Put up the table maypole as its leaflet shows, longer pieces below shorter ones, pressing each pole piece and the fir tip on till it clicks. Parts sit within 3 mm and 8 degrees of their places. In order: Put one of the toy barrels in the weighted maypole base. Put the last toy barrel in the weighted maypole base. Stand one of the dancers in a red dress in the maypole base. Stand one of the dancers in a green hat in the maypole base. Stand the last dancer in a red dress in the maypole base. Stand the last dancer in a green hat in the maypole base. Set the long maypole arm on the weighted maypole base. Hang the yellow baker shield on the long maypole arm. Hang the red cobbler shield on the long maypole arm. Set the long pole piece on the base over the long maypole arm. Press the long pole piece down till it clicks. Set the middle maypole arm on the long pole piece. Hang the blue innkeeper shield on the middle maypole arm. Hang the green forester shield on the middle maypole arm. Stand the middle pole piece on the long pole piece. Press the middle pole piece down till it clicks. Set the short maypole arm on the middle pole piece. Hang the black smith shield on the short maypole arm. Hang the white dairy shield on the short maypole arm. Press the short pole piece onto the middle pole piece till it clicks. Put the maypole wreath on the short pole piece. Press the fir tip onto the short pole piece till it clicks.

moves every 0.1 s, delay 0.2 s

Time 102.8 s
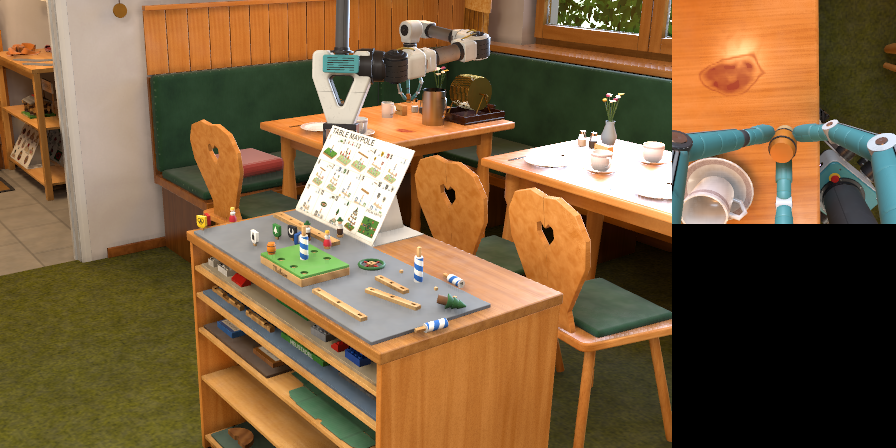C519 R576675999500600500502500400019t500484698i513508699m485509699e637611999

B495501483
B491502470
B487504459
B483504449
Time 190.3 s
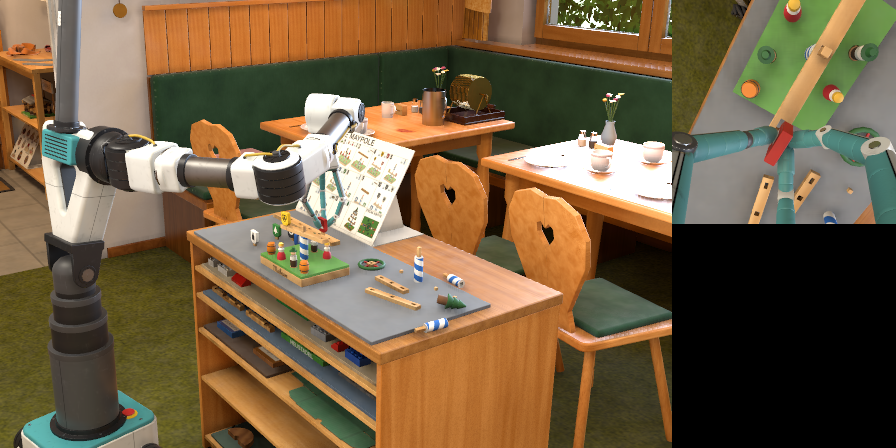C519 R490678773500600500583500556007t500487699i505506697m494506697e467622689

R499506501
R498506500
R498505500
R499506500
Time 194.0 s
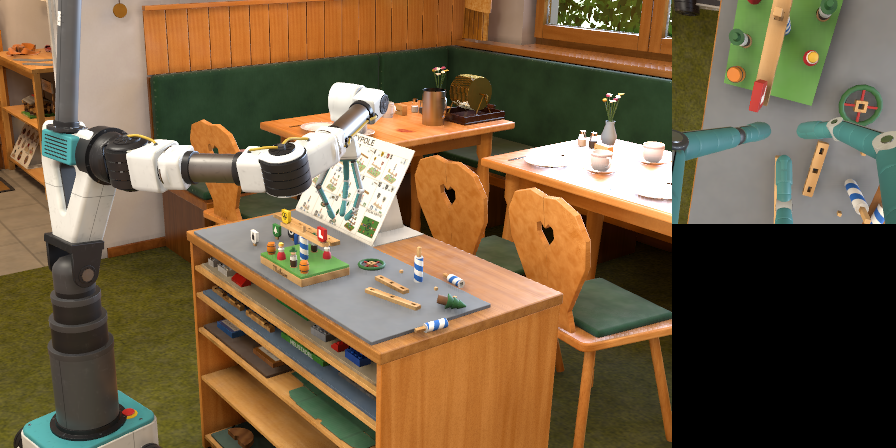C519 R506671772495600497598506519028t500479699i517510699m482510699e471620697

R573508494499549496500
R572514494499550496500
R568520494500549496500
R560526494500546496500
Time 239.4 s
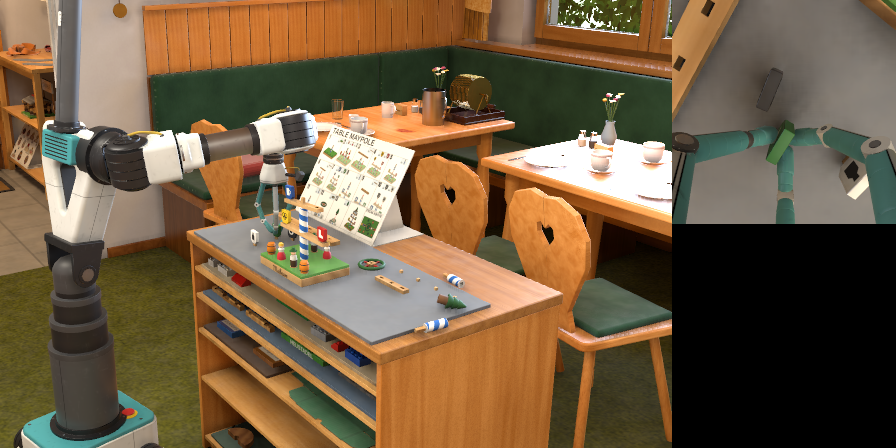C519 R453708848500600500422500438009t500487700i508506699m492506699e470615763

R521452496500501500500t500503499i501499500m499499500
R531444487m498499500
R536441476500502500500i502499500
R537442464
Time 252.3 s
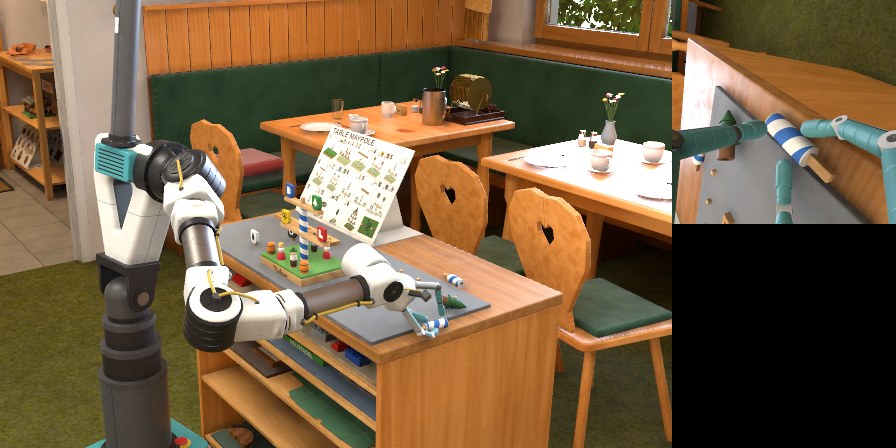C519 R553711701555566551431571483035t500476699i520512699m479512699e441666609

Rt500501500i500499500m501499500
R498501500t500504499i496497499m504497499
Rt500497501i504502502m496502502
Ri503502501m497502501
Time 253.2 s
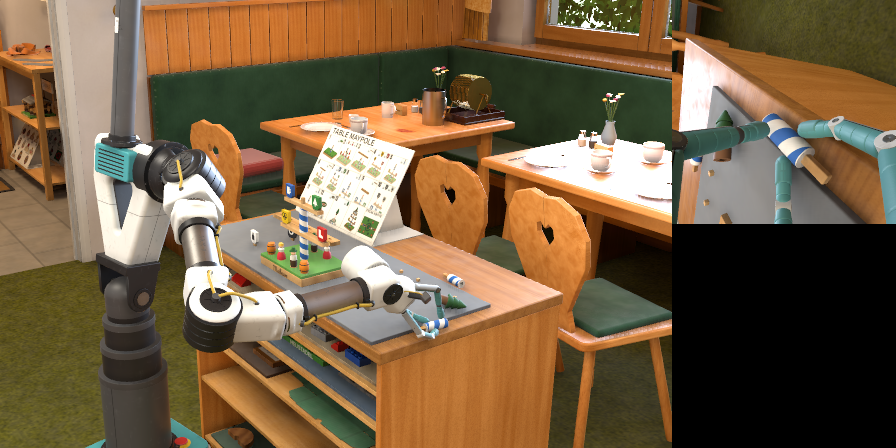C519 R553713701555566551431571483030t500478700i519510700m481510699e441666609

Rm499502501
Ri501501501
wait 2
Rt500504500i497499500m503499500
R499500501t500503499i496498499m504498499
Rt500507498i490495497m510495497
Rt500509497i487493496m514493496
Rt500508498i488494496
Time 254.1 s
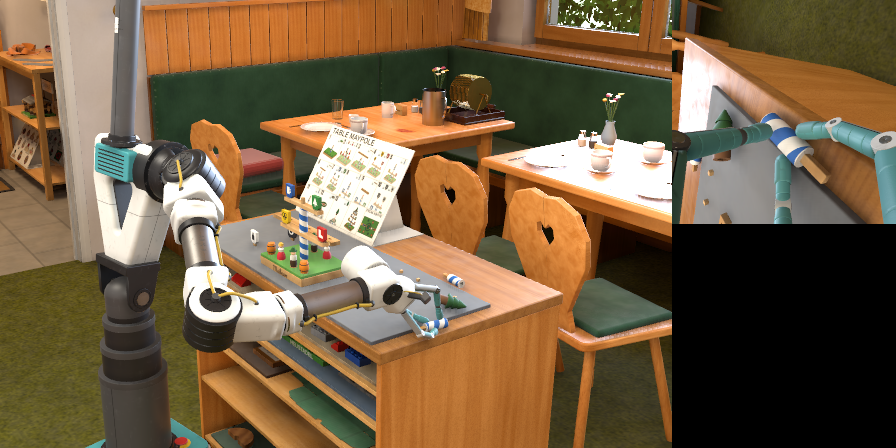C519 R553713701555566551431571483022t500483698i515508699m484508699e441666609

hold
hold
hold
Rt500501500
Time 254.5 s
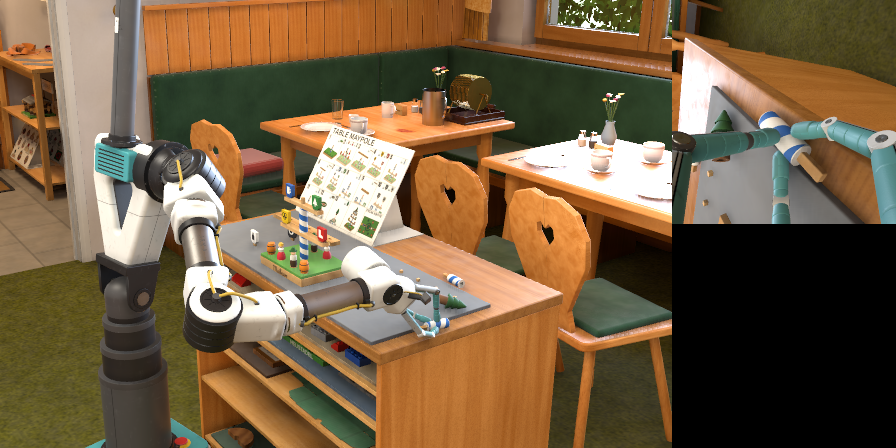C519 R553713701555566551431571483015t500489697i515505698m486505699e441666609

Ri490497497m510498497
Rt500499500i490498497
Ri491499497m508499497
Ri491499498m508499498
Rt500501500i490497497m509498497
Rt500502500i489497497m511497497
hold
R498497500
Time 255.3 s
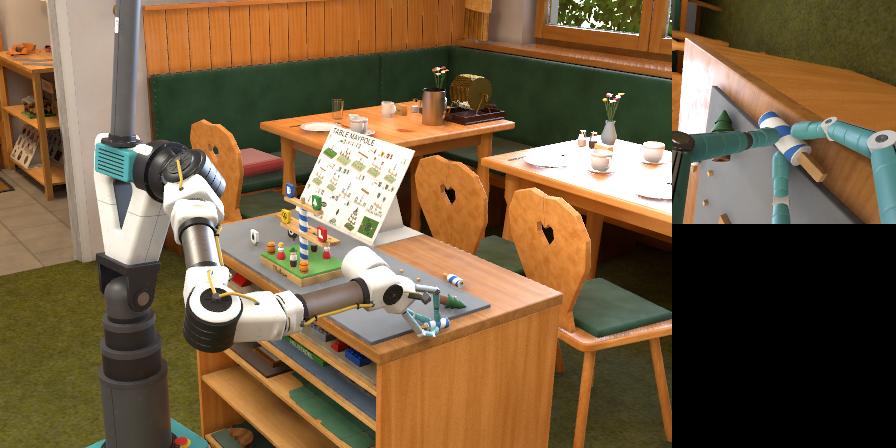C519 R553713701555566551431571483015t500489697i515505699m485505698e441666609

R498496500t500499500i491498498m508499498
R498496500t500498500i493499498m506500498
R499495500t500497501i495500499m505501499
R499494500
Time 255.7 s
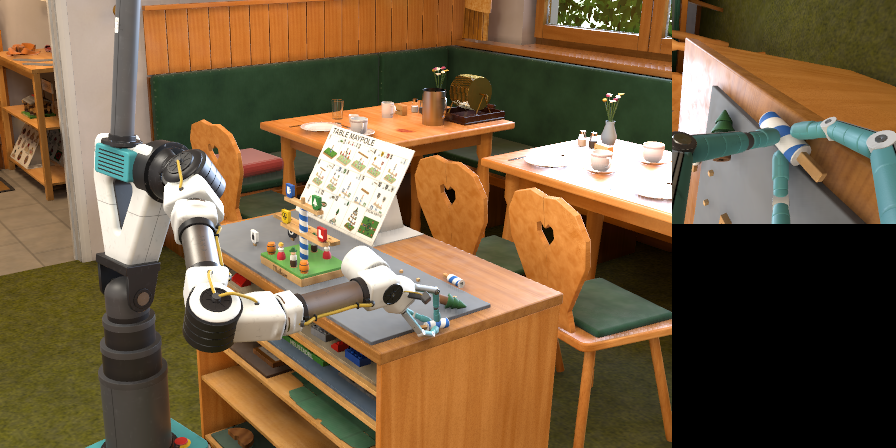C519 R553713701555566551431571483015t500489697i515505699m485505699e441666609

Rt500496502i500503501m501503501
Ri499504501m501503501
R499497501m501503500
Rm502502500
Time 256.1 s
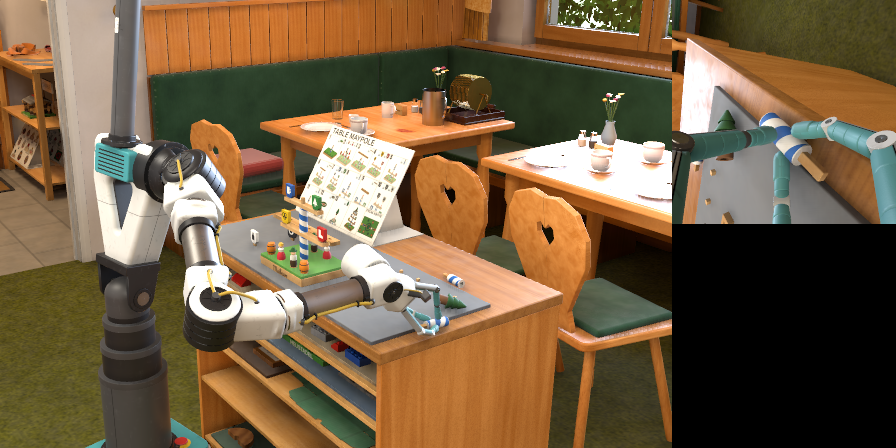C519 R553711701555566551431571483020t500484699i516507700m485507700e441665609

hold
Ri498500499m502500500
hold
R499499500m503498499
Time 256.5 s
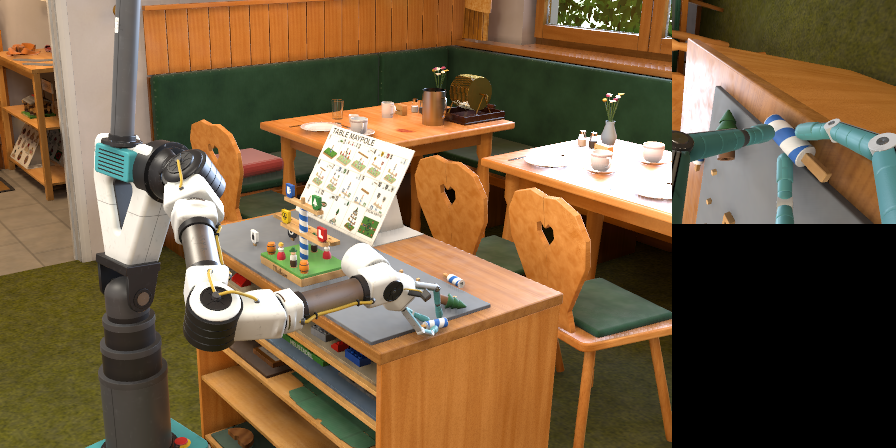C519 R553711701555566551431571483023t500483699i516510700m484510700e441665609

R499500499502500501500i497499499
R499501499503500502500
R499502499
R499502500i497498499m503498499
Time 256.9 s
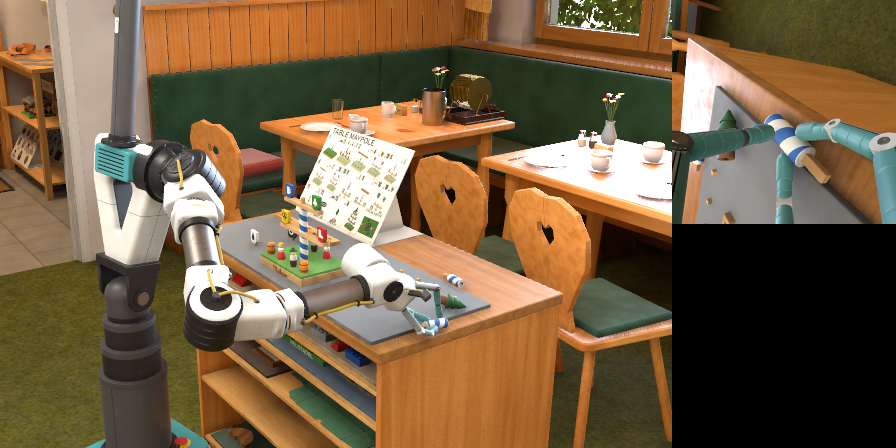C519 R553712701555565552431571484022t500483699i515510700m485509700e441665609

hold
Rm504498499
Ri496499499
hold
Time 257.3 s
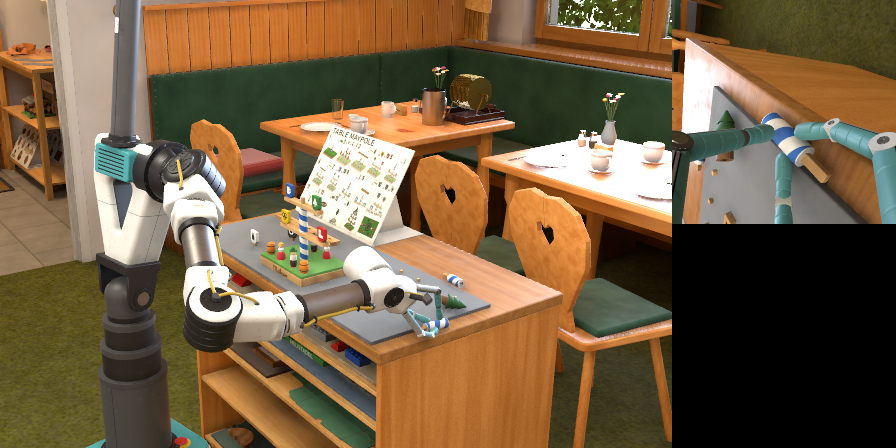C519 R553712701554565553430570485021t500483699i515508700m485508700e441666609

hold
Rm504500499
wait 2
R498498501i495499499
Rm504500498
hold
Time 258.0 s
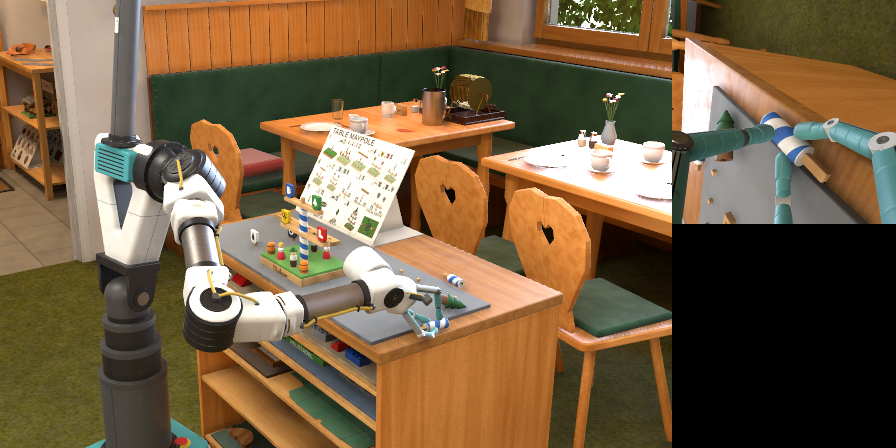C519 R553712701554565553430570485021t500483699i515508700m485508700e441666609

Rm505500498
Ri495500499m505500499
hold
hold
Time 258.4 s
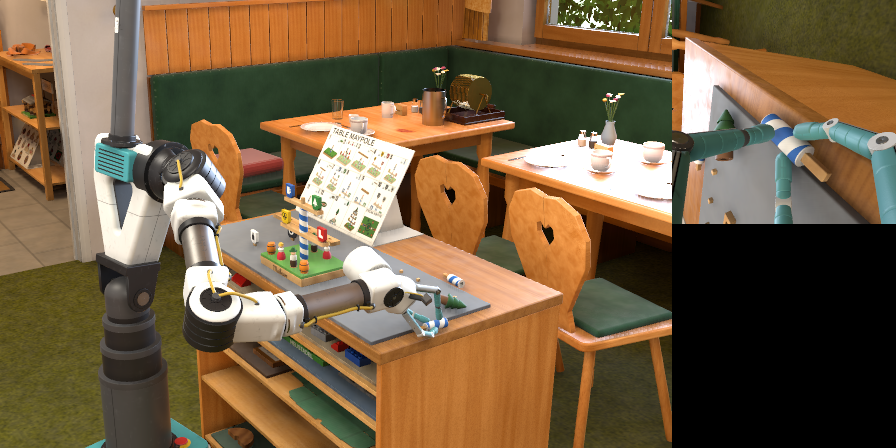C519 R553712701554565553430570485021t500483699i515508700m485508699e441666609

R499499500
hold
Rm506499499
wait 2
Ri494497498m502499500
hold
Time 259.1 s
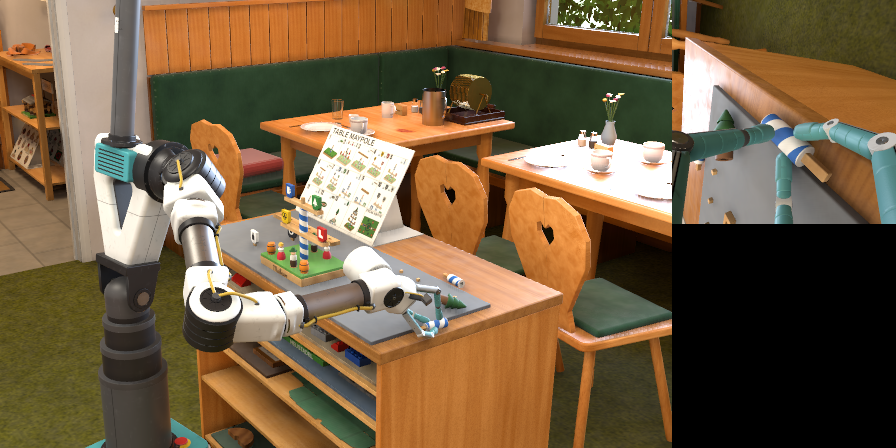C519 R553712701554565553430570485021t500483699i515508700m485509699e441666609

Ri495497498
Ri497499499
hold
Rm504498499
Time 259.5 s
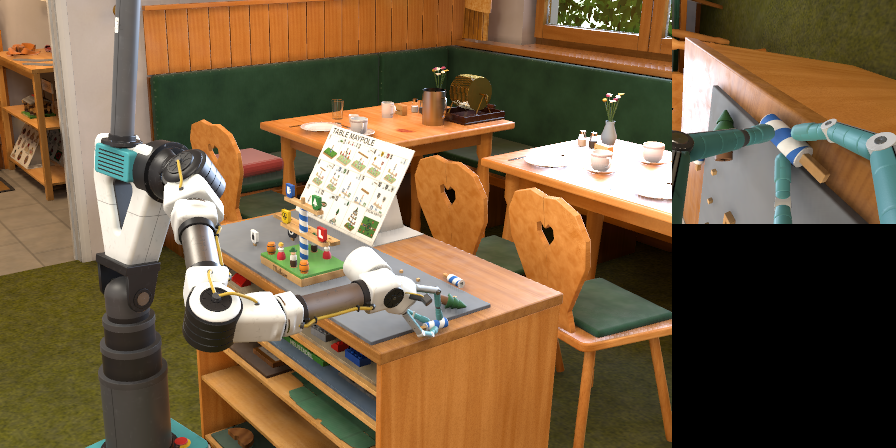C519 R553713701554565553430570485020t500483699i513506699m483508700e441666609

hold
hold
hold
Ri496499499m503499499
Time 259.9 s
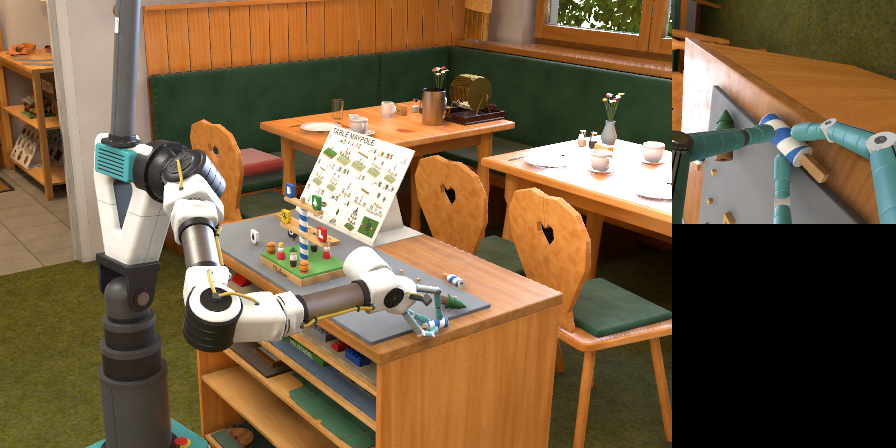C519 R553713701554565553430570485020t500483699i514506699m483507700e441666609

Ri496498499m503499500
hold
Rm503499500
Ri496499499
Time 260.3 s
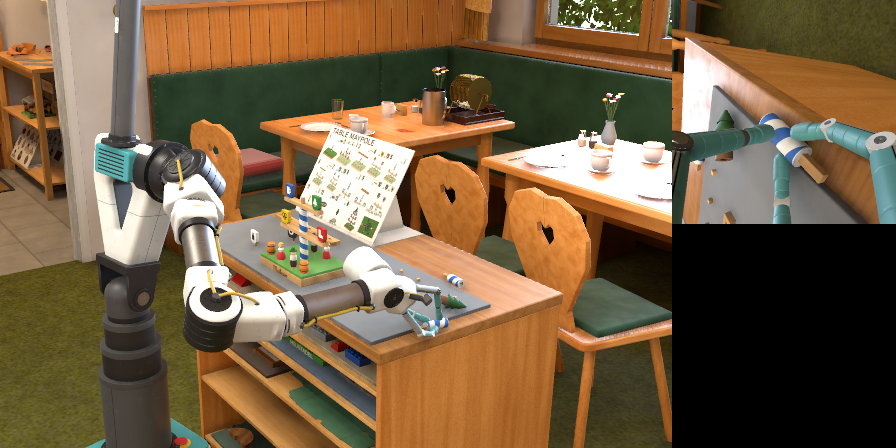C519 R553713701554565553430570485020t500483699i513505699m483507701e441666609

hold
hold
Ri489496496m512496496
hold
hold
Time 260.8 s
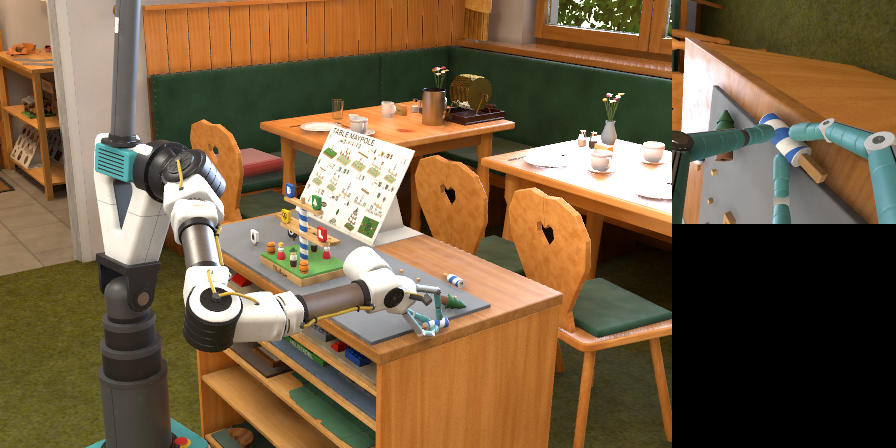C519 R553713701554565553430570485019t500483699i513505699m483507701e441666609

Ri490500497m510497497
Ri491501498
hold
Ri491501498
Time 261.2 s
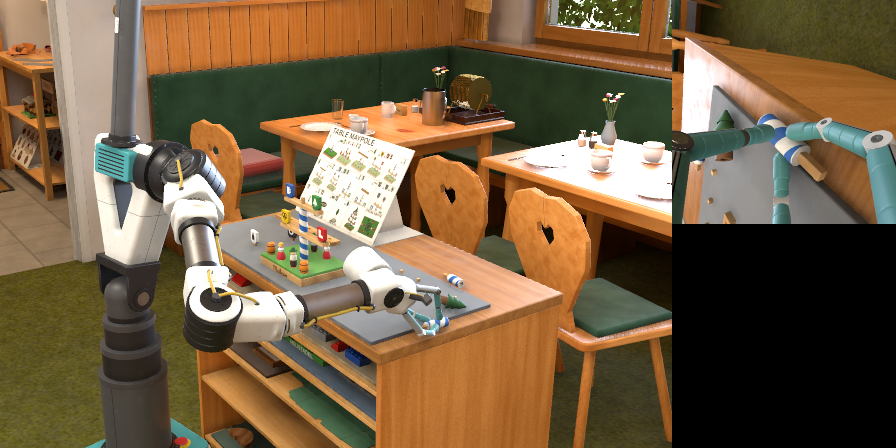C519 R553713701554565553430570485018t500483699i512502698m484506700e441666609

hold
hold
hold
R498497500
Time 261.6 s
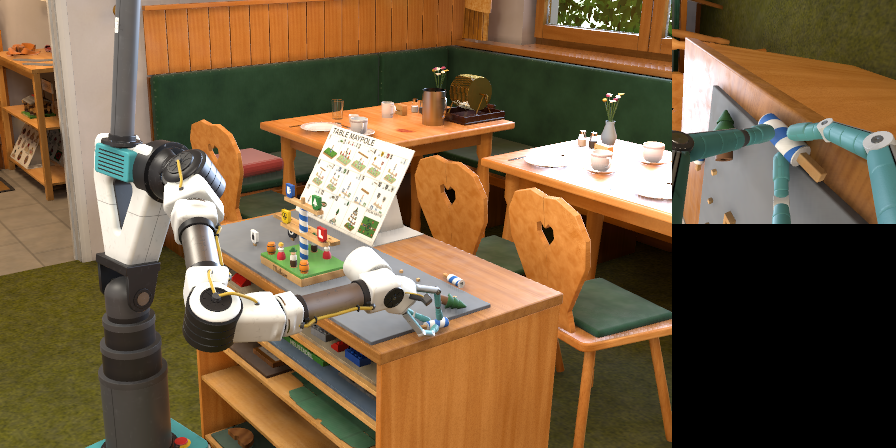C519 R553713701554565553430570485018t500483699i512503698m484506700e441666609

R498496500
R498495501
R499494501
R499494501
R499495500
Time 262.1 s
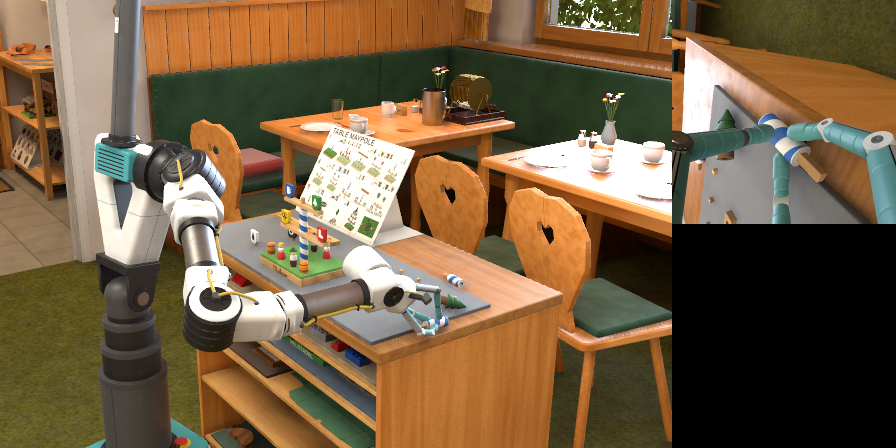C519 R553712701554565553430570485018t500483699i512503698m484506700e441665609

hold
hold
hold
R499496500
R499495500
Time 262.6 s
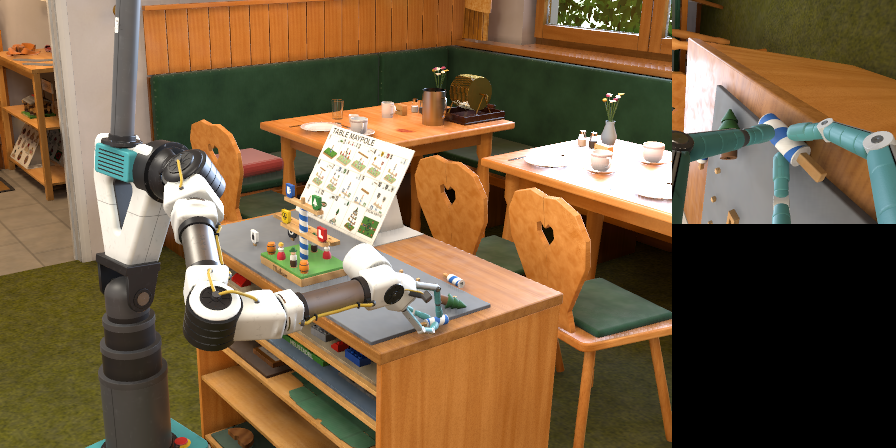C519 R553711701554565553430570485018t500483699i512503698m484506700e441665609

R499494501
R498494502500499499500
R495495506498495497500
R492496511495490495500e504500501
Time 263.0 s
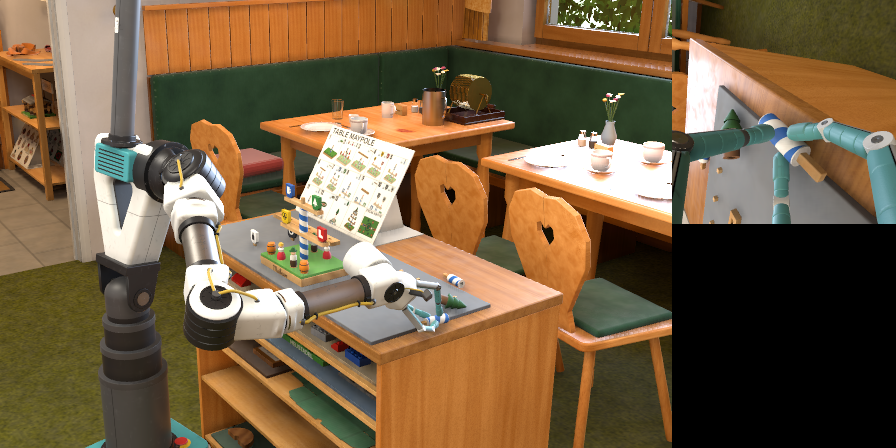C519 R553710701554565553430570485018t500483699i512503698m484506700e442664609

R489498517492484493500e507499501
R487498521491481491500
R486498523490479489500
R485498523490478489500
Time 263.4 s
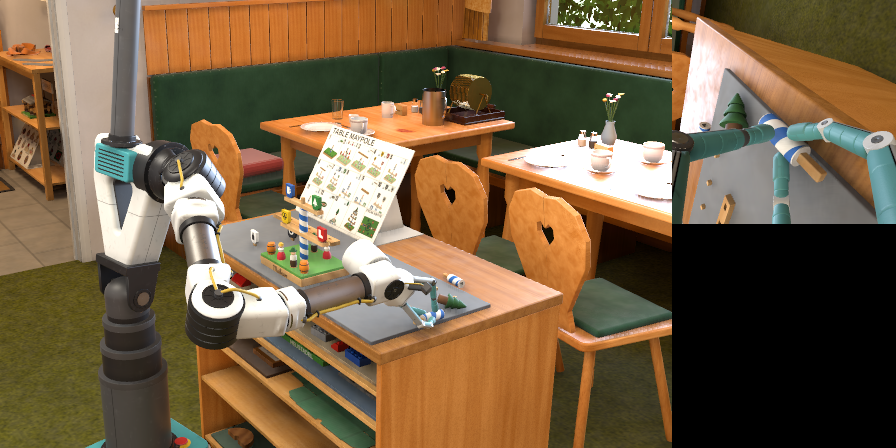C519 R550709706550566556439573470018t500483699i512503698m484506700e443664609

R486498522491479489500e510496501
R487499519493482491500e508499502
R491500513496488493500e505502503
R494500507e502502502
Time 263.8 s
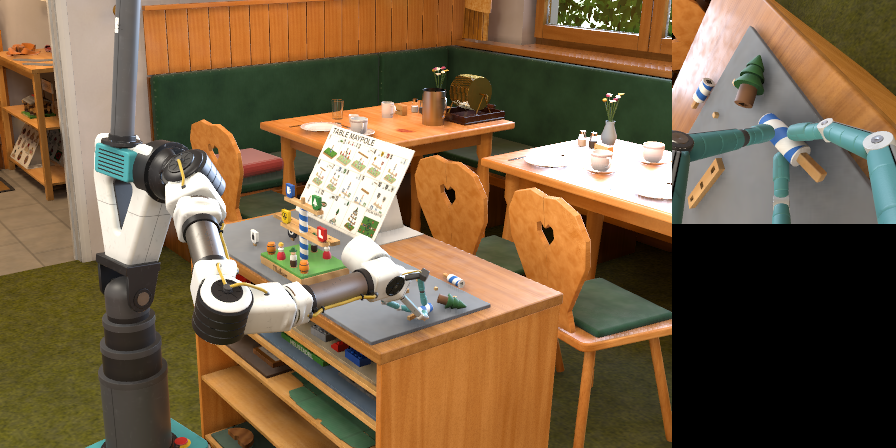C519 R545709713545566561457575450018t500483699i512503698m484506700e446662609

R497501503e501501501
R498501501e500502501
Re500502501
hold
